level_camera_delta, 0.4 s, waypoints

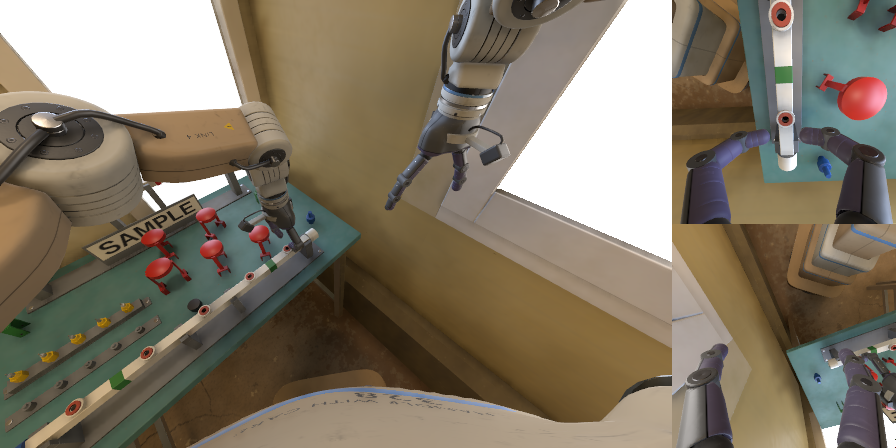R 166 276 315, -1 100 0, -93 0 -36, 126, tips 0 -74 146, 0 74 147. L -128 468 346, 0 100 0, -72 0 70, 31, tips 0 24 130, 0 -23 131. Base. Camera 587, 0 75 66, 100 0 0

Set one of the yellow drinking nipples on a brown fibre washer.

R500500500i500500500 L500472500500500500499t500499500i500499500 B500500500
